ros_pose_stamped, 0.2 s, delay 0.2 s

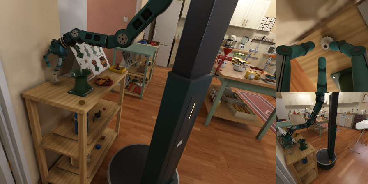R 537 393 113, 26 22 -94, -45 -84 -32, 36, tips 0 -26 152, 23 13 152, -23 13 152. Base. Camera -400 632 438, 62 -66 -43, -67 -73 15
pose: {position: {x: 0.5371, y: 0.3934, z: 0.1132}, orientation: {x: -0.953, y: 0.249, z: -0.098, w: 0.141}}
gripper: {position: 0.0359}
thumb: {thumb_x: 0.0000, thumb_y: -0.0264, thumb_z: 0.1521}
index: {index_x: 0.0227, index_y: 0.0131, index_z: 0.1522}
middle: {middle_x: -0.0226, middle_y: 0.0131, middle_z: 0.1523}
base: {forward: 0.0000, left: 0.0000, turn_left: 0.000}

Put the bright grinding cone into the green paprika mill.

pose: {position: {x: 0.5370, y: 0.3934, z: 0.1033}, orientation: {x: -0.953, y: 0.249, z: -0.098, w: 0.141}}
gripper: {position: 0.0358}
thumb: {thumb_x: 0.0000, thumb_y: -0.0265, thumb_z: 0.1521}
index: {index_x: 0.0222, index_y: 0.0126, index_z: 0.1522}
middle: {middle_x: -0.0228, middle_y: 0.0130, middle_z: 0.1523}
base: {forward: 0.0001, left: 0.0000, turn_left: 0.000}
